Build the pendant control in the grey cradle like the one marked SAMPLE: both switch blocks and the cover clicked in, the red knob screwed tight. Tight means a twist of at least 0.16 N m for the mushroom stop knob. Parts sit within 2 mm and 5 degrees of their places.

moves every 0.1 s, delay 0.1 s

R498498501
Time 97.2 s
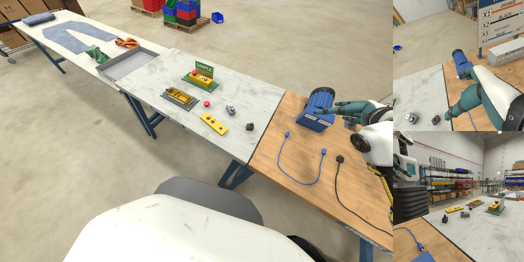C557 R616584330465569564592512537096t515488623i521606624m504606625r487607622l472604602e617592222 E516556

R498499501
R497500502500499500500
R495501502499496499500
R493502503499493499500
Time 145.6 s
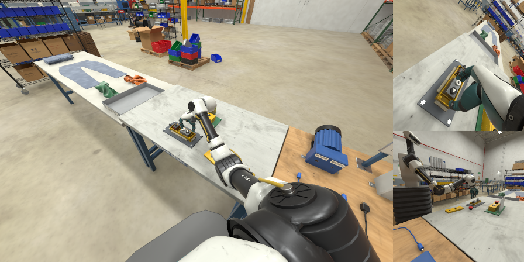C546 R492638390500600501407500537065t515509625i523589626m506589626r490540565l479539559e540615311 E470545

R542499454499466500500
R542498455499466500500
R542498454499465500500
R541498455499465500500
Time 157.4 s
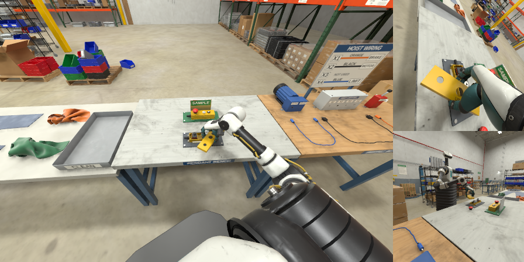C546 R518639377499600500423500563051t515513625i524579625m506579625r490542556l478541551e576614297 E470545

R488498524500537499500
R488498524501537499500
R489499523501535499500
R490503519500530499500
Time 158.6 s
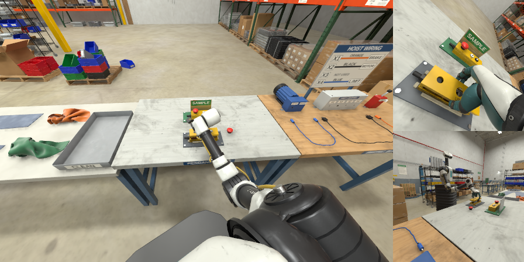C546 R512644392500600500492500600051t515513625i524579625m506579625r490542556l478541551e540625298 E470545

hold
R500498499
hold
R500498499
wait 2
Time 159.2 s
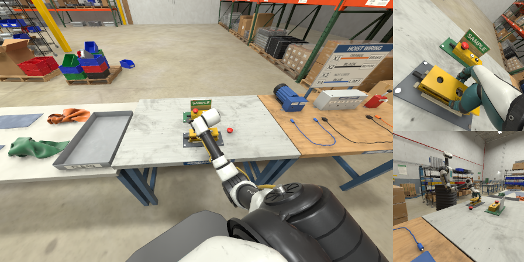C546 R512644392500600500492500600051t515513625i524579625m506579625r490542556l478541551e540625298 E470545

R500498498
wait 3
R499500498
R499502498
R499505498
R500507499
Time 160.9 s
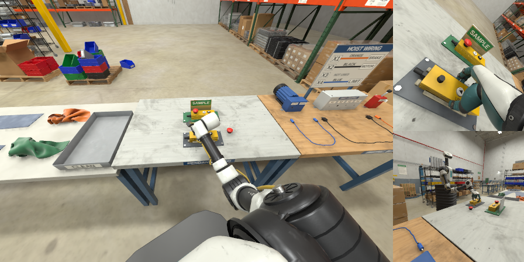C546 R512649392500600500492499600051t516513625i524579625m506579625r490542556l478541551e540626296 E470545

R500515498i498476494m500478494r500501499
R500519498
R500520498498500499500
R500521498
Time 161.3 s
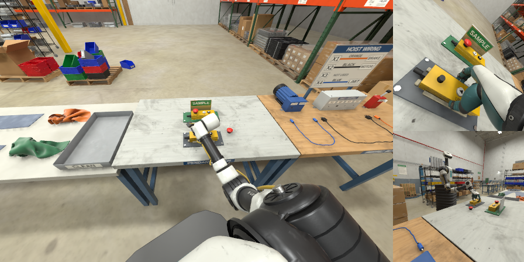C545 R512650394499600502492498600051t516512624i524578625m507578625r490543556l478541551e540626297 E470545

hold
R500519497
R500510497
R500501497
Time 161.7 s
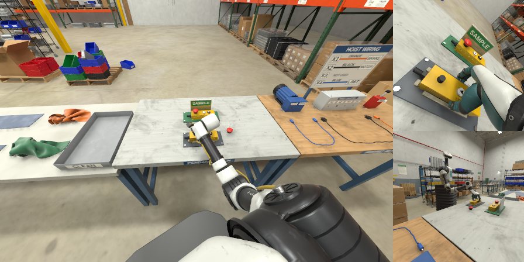C545 R512650394500600502492498600051t515511624i524577625m507577624r490543556l478541551e540626298 E470545

R500497497
R500495497
R500494497
hold
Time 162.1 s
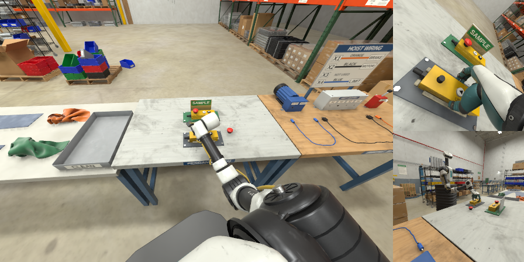C546 R512649392500600500492500600051t516511624i524577625m507578625r490543556l478541551e540626296 E470545

Rm499478493
hold
R499495498
hold
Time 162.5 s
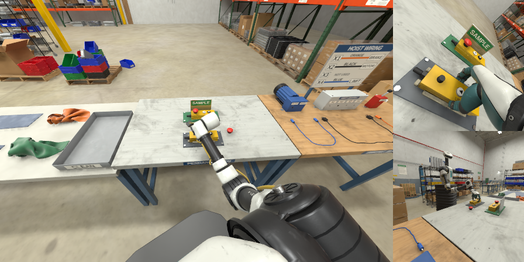C546 R512649392500600500492500600051t516512624i524578625m507578625r490543556l478541551e540626296 E470545

hold
hold
R500495498
R500494498
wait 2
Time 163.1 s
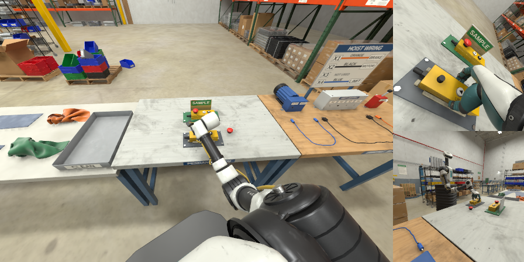C546 R512649392500600500492500600051t516512624i524578625m507578625r490543556l478541551e540626296 E470545

hold
R500499498t502535492i498482497m499483495
R500502498t500512499i499494500m500494499
R500503498t500499500i500501500m500501500
Rt500497500i500503500m500503500
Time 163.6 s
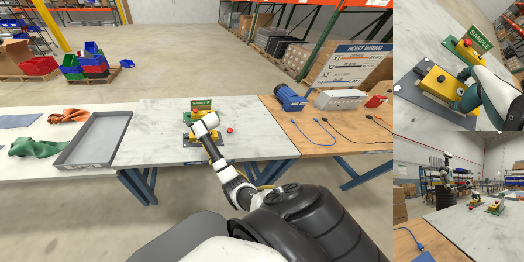C546 R512649392500600500492500600053t516511624i524579625m507579625r490543556l478541551e540626296 E470545

Rt500495500i500504500m500505500
R500498498t500490499i500512500m500512500r500498504l500500503
R499494499t499494500m499510500r500499503l500499503
R499490499t499498500i500505500m499504500r500498507l501498506
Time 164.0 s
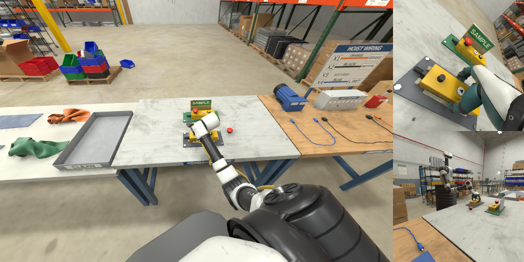C546 R512650392500600500492500600069t516503624i524588626m507588626r490542557l478541552e540626296 E470545

R499483499t499502500i499499500r500499504l500499504
R500477499l500500503
R500473499t500502500r500500502l500500502
R500474499r500500502
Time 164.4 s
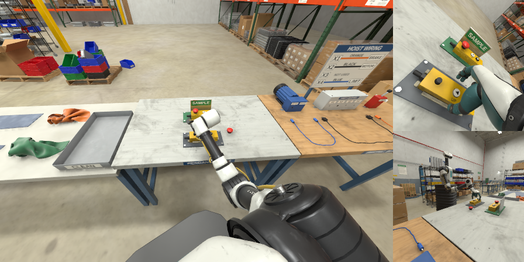C546 R512644392500600500492500600070t515504624i523589626m506589626r490540562l478540557e540625298 E470545

R499482499r500500502l500500502
Rr500500502
Rr500500502l501500501
hold
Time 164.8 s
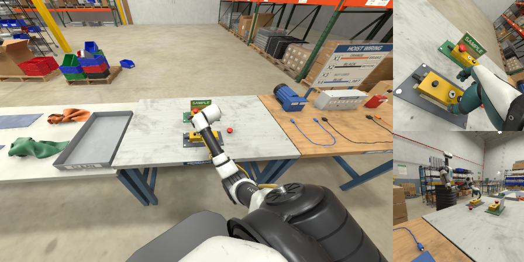C546 R512638392500600500492500600069t515505624i523589626m506589626r490540566l479540559e540623300 E470545

hold
R504498500500499500500t500506500i500496500m500495500
R510498502500498500500
R521498506500496500500i500496500m500495500
R531498510500493500500t500504500
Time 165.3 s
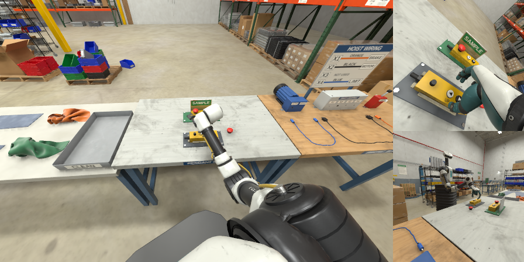C546 R515638393500600500490500600061t515509624i523586626m506585626r490540566l479540559e542623301 E470545

R542498514500491500500t501515499i500493500m500493499r500500498l500500498
R549498516500489500500t500499500i500498500m500499500r499500500l500499500
R553498517500489500500t500496500m500501500r500500501
R553498517501489501500r500500501
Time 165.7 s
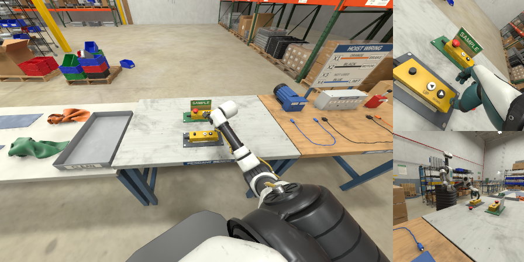C546 R533638400501600499476501597053t515513624i523582626m506582625r490540566l479539559e565614305 E470545

R551499516501489501500
R547500515501489500500
R540504513500491500500
R530509510500493500500
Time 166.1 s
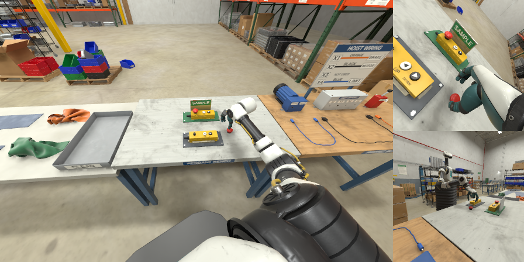C546 R550639406500600500464500593058t515510624i523583626m506583625r490540566l479539559e578605307 E470545

R518514506
R509516502
R503515499
R500511499
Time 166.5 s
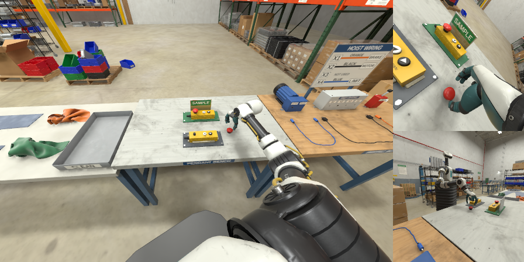C546 R557645408500600499459501591058t515510624i523583626m506583625r490540566l479539559e580603307 E470545

R499506498
R499502499
hold
hold
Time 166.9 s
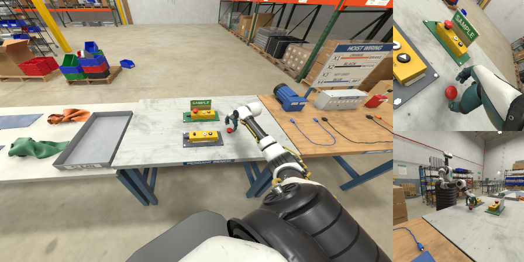C546 R557648408500600500459501591058t515510624i523583626m506583625r490540566l479539559e579604307 E470545

hold
R499502499500499500500t500502500
R499506499t500510500i500496500m500496500r500500499
R499512499t500503500i500498500m500497500r500500501
R500515499t500513499i500493500m500493499r500500499l500501499
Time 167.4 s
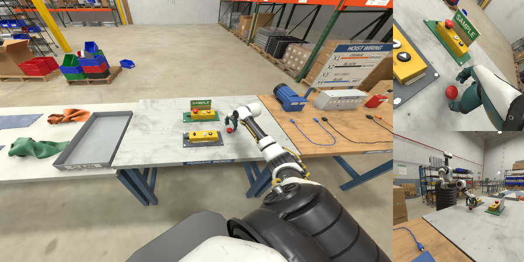C546 R557649408500600499459501591054t515513624i523582626m506582625r490540566l479539559e578604307 E470545

R500514498t500497500i501500500m500499500r500500501l500500501
R499509498i500501500m500501500l500500501
R499504499
Ri500501500
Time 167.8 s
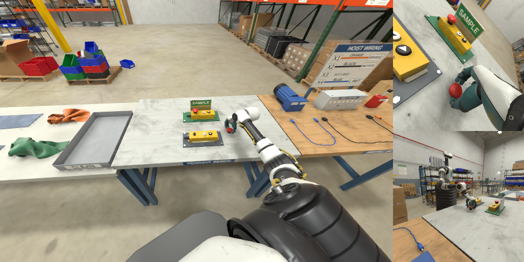C546 R557655408500600499459501591048t515516624i524579626m506579625r490540566l479539560e576606307 E470545

hold
hold
Rt500505500i500495500m500495500
hold
Rt500505500i500495500m500495500
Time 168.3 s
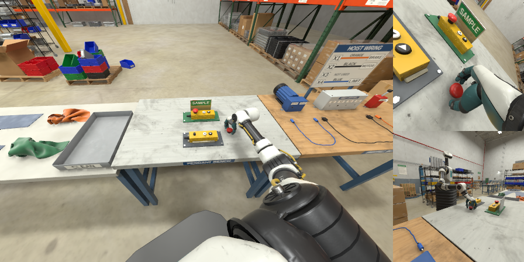C546 R557655408500600499459501591047t515515624i524578626m506578625r490540567l479539560e576606307 E470545

Rt500504500i500494500m500495500
Rt500504500i500494500m500495500
Rt500504500i500494500m500495500
Rt499500500i500497500m500495500
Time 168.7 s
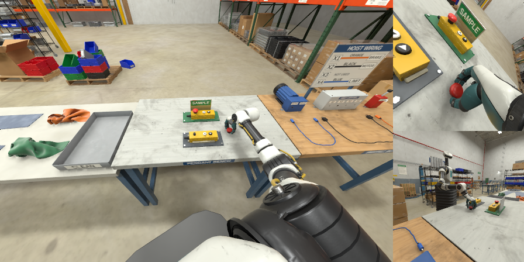C546 R557655408500600499459501591036t515520624i524571626m506572625r490540567l479539560e576606307 E470545

Rt500501500m500499500
Rt500508499i499496499m500498499r500500498l500500499
Rt501516497i499493498m500496498r500500497l501500497
Rt502519496i499491498m500493498
Rm500493498r500500497l501501497
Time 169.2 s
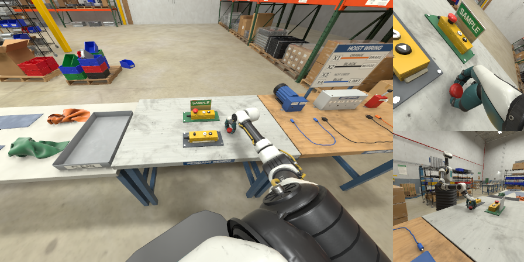C546 R557655408500600499459501591034t515521624i524570626m506570625r490540565l479539559e576606307 E470545

Rt502518496i499490498m500491498r500500497l501501497
Rr500500497
Rr500500497l500500498
Rr500500497l500500498
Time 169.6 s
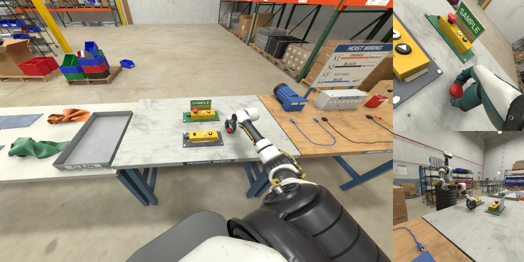C546 R557655408500600499459501591033t515521624i524569626m507570625r490540561l479540555e576606307 E470545

hold
R500497498m499492497r500501497l500501498
R500493498
R499488498
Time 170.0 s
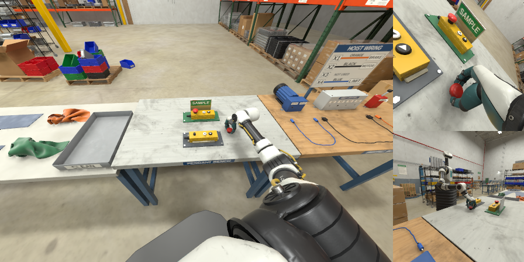C546 R557655408500600499459501591033t515521624i524569626m506569625r491541557l479541552e576606307 E470545

R499478499
R499469499r499501499l500501499
R495463498501497500500
R489463496500492500500
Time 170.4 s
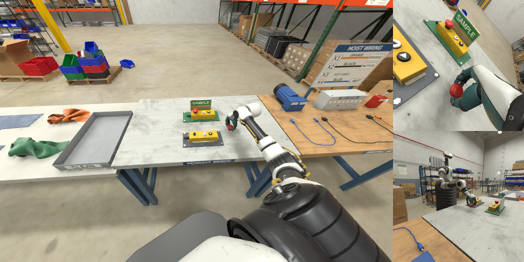C546 R556647408500600500459500591033t515521624i524569626m506569625r490541557l478541551e578604307 E470545

R481471493500484500500r500502499
R473479491500478500500
R465489489500471500500
R459494488500467501500
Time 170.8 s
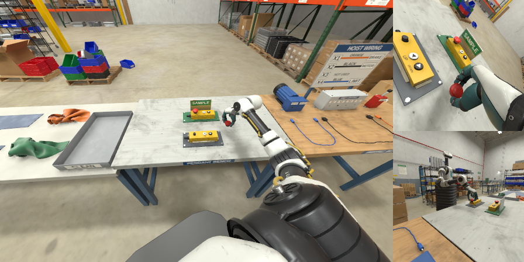C546 R549637406501600500439500579033t515521624i524569626m506569625r490543556l478542551e580600309 E470545

R458497487500466501500
R457497487500465500500
R457498487500465500500
R456497487499464500500
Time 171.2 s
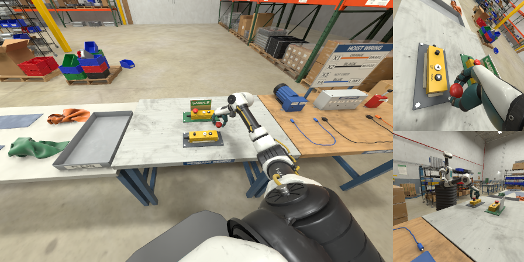C546 R531637401500600500408500539033t515521624i524569626m506569625r490543556l478542551e567602316 E470545

R457497486499465500500
R458497486500465500500
R458498486500465500500
R458498487500466500500
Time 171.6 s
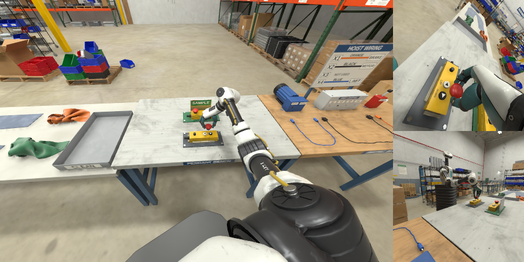C546 R517637396500600500400500499033t515521624i524569626m506569625r490543556l478542551e554602322 E470545

R460498487500467500500
R463499488500470500500
R471500489500475500500
R478501491500482500500
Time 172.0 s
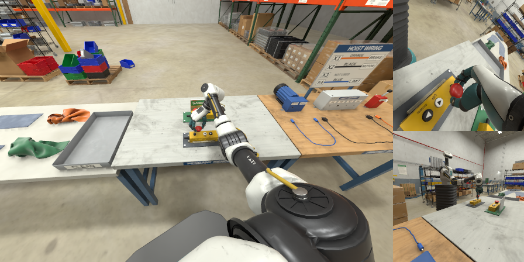C546 R502637392500600500409500458033t515521624i524569626m506569625r490543556l478542551e535596327 E470545

R488501494500489500500
hold
R499499498
hold
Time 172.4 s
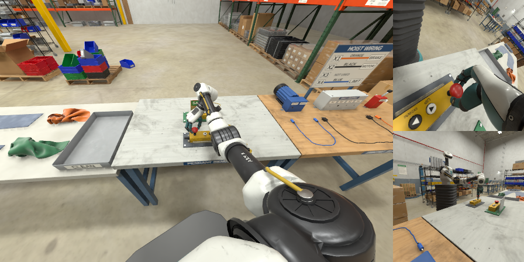C546 R498638390500600499416500446033t515521624i524569626m506569625r490543556l478542551e528592329 E470545

hold
hold
R500500498
R501502498
R501506498501500499500
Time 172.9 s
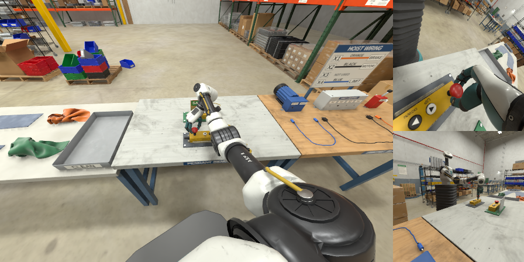C546 R498639390500600499416499446033t515521624i524569626m506569625r490543556l478542551e528592329 E470545

R500507498
R499507498
R500506498
hold
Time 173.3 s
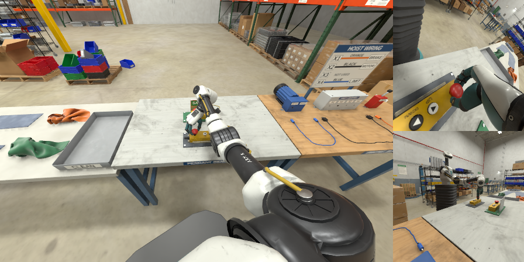C546 R498642390501600500416501446033t515521624i524569626m506569625r490543556l478542551e527592329 E470545

hold
R500500498500501500500t502517497m500493498
R500499499500504500500t502515497i499492498m500494498
R500499499500513500500t501514497m500495498
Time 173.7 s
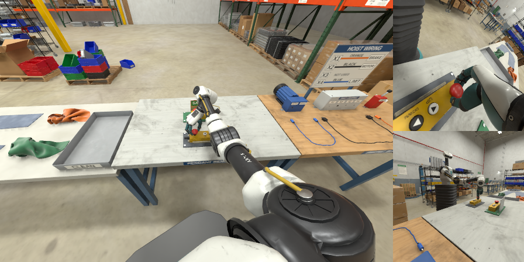C546 R498642391500600500415501447033t515521624i524569626m506569625r490543556l478542551e527593329 E470545

R500500499500523500500t501513497i499493498
R500500498500536500500t501512498
R500499498500545500500t501511498i499494499m500495499
R500499498500552500500m500496499
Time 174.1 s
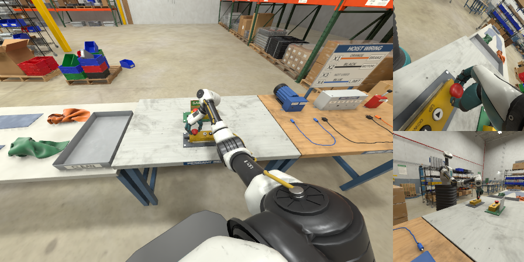C546 R498642391501600500401501486033t515521624i524569625m506570625r490543556l478542551e537605321 E470545

R500500498501556501500
R499500498501558501500
R499500498501559501500
R499500498500559500500t503510499
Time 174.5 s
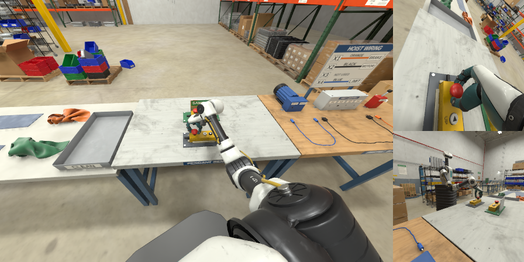C546 R498642391500600500413500549033t514521624i524569626m506570625r490543556l478542551e543615311 E470545

R500500498500560500500
R500500498500560500500
R500500498500559499500t503510498
R500500498500559499500
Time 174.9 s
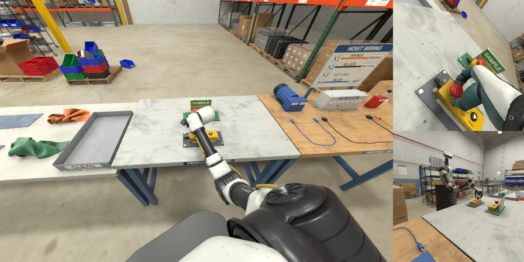C546 R498642391499600500472500596034t515521625i524570626m506570625r490543556l478542551e533623300 E470545

R500500498500560499500
R500500498501559499500
R499500498500559499500
R499500498500560499500
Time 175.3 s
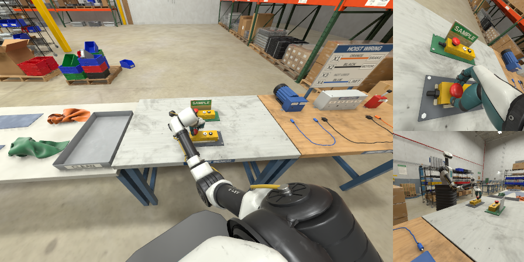C546 R498642391499600500547500588034t516521624i524570626m506570625r490543556l478542551e516621298 E470545

R499500498500559499500
R499499498500553499500
R500499498500543499500
R500499498500527500500
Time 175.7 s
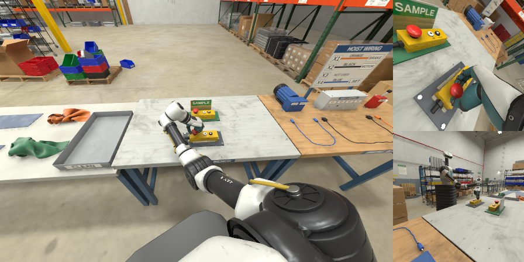C546 R498642391500600500594500535034t515521624i524570626m506570625r490543556l478542551e505609307 E470545

R500499498500513500500
hold
hold
Rt502509499
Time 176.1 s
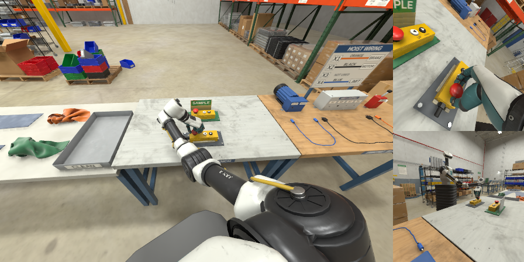C546 R498642391500600500598500518034t515521624i524570626m506570625r490543556l478542551e502604312 E470545

R500499498500498500500t501504500i499497500m500498500
R499498498500488500500t500499500i500501500m500501500
R499498498500475500500t500498500i500503500m500503500
R499498498500460500500t499496500i500504500m500505500
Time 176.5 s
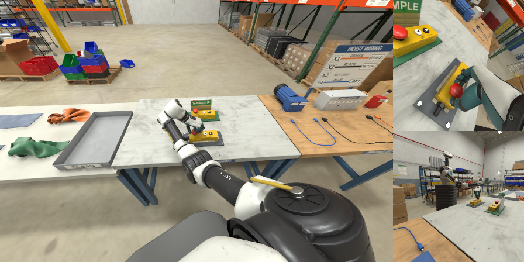C546 R498642391500600500596500527036t516520625i524571626m506571625r490543556l478542551e503605310 E470545

R500498499500449500500t499495500i500507500m500506500r500499502l500499501
R500498499500442500500t499497500r500498506l501498505
R500498499501440500500i500503499r500498504l500499504
R500498498501441500500r500497504l500499503
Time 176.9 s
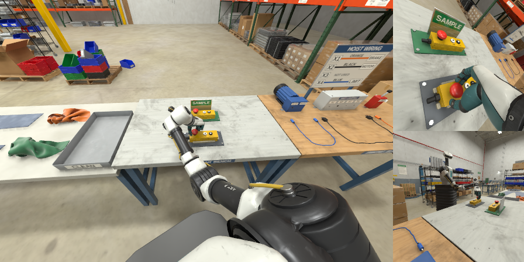C546 R498642391500600499549501587047t515516625i524578626m506577625r490541560l479540555e513620299 E470545

R500498499501441500500r500498504l500500502
R500498499500440500500t500501500
R499498499500440500500l500500502
R499497499500440500500r500500502
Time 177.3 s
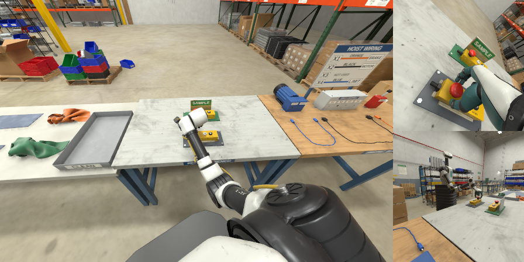C546 R498642391501600500473500596046t515516625i524577625m506577625r490539564l478540557e530624299 E470545

R499497498500440501500l500500502
R500497498499440501500r500501501
R500498498499440501500r500501501
R500498499499440501500
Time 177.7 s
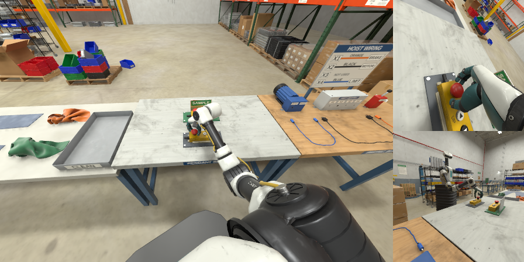C546 R498642391502600500412501548046t515516625i524578625m506577625r490540565l478540559e542617309 E470545

R500497499499441501500
R500497499499446501500l501499501
R499497499499450501500
R499497498500456500500
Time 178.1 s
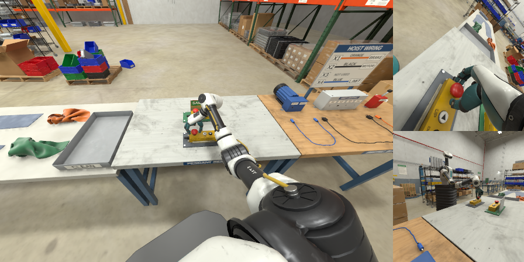C546 R498642391500600500403500477046t515516625i524578625m506577625r490540566l479539560e535603322 E470545

R500496498500462500500
R500497497500471500500
R500497498500483500500
hold
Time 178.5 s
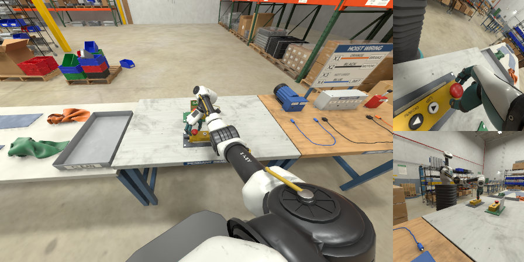C546 R498642390500600500419500442046t515516625i524578625m506577625r490540566l479539560e527591329 E470545

hold
hold
hold
hold
R499498497
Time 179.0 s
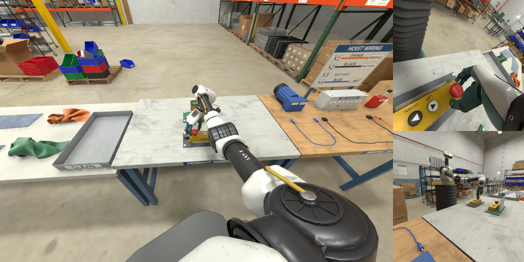C546 R498642391500600500420500440046t515516625i524578625m506577625r490540566l479539560e525588330 E470545

hold
R500498497
hold
hold
Rt500505500i500496500m500495500
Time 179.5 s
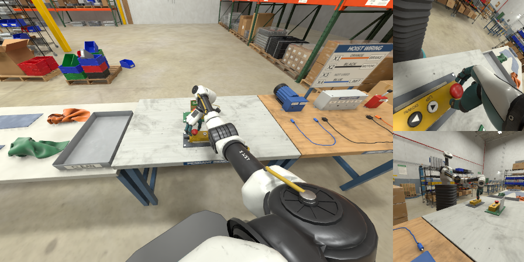C546 R498642390500600500420500440046t515516625i524578625m506577625r490540566l479539560e525589330 E470545

hold
Rt500505500i500496500m500495500
Rt500500499i500496500m500495500
Rt500499500i500496500m500495500
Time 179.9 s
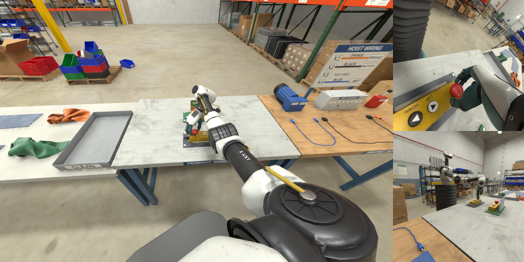C546 R498642390500600500420500440037t515520625i524573625m506572625r490540566l479539560e525589330 E470545

Ri500496500m500499500
Ri500496500m500501500
Ri500496500
Rt500505499i500499500m500497499
Rt500508499i499498500m500495499r500500498l500500498
Rt500505499i499499499m500496499r500500497
R500498497500501500500t500505499i499497499l501500497
